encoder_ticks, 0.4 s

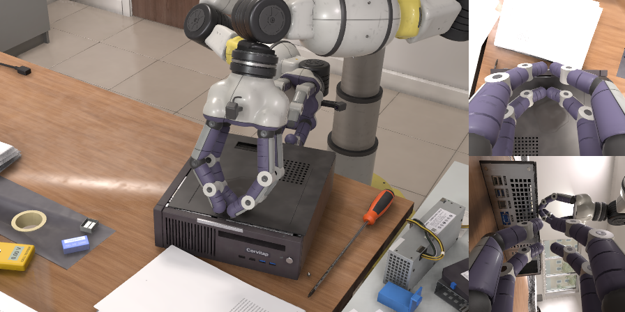R joints 36 6 -76 94 -58 -58 86, 765 187 109, 94 32 11, -11 -3 99, 13, tips 29 -19 234, 29 20 234, -29 20 234, -29 -20 235. L joints 81 14 -69 47 -127 82 -41, 1068 289 129, 38 13 -92, 32 -95 0, 3, tips 29 17 232, 29 -12 233, -29 -12 231, -29 11 231. Torso joints 591. Camera 1924 924 930, -67 -50 -55, -61 79 2
2452,2118,1184,3116,1391,1385,3030,13,29,-19,234,29,20,234,-29,20,234,-29,-20,235,2968,2212,1257,2586,605,2975,1582,3,29,17,232,29,-12,233,-29,-12,231,-29,11,231,591

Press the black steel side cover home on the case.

2452,2118,1184,3116,1391,1385,3030,13,29,-19,234,29,19,234,-29,20,235,-29,-20,234,2966,2213,1256,2588,603,2973,1584,0,29,-3,224,29,16,220,-29,10,220,-29,-12,220,591
